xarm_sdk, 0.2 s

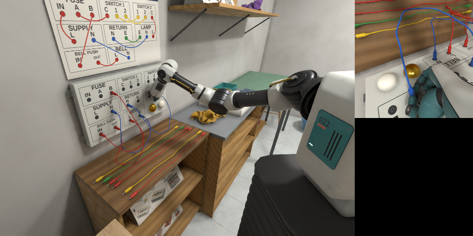R 510 -702 1033, 28 -81 -51, 41 58 -70, 1, tips 19 34 106, 18 56 108, 7 45 63, -10 43 56, -22 41 51. Base. Camera 423 307 1404, -4 -88 -47, -100 4 0
arm.set_servo_cartesian([509.6, -701.7, 1032.7, -126.2, 29.5, 179.2])
arm.set_gripper_position(11)
arm.move_thumb(18.7, 34.1, 106.3)
arm.move_index(18.4, 56.2, 108.1)
arm.move_middle(6.6, 44.5, 63.0)
arm.move_ring(-10.3, 43.2, 56.2)
arm.move_little(-21.9, 41.5, 51.3)
base.move(0.0, 0.0, 0.0)

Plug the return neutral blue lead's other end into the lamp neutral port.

arm.set_servo_cartesian([508.2, -700.4, 1033.2, -126.2, 29.5, 179.1])
arm.set_gripper_position(38)
arm.move_thumb(18.7, 31.1, 106.3)
arm.move_index(18.4, 59.2, 108.2)
arm.move_ring(-10.4, 43.4, 55.9)
arm.move_little(-21.4, 41.4, 51.5)
base.move(0.2, -0.2, 0.0)
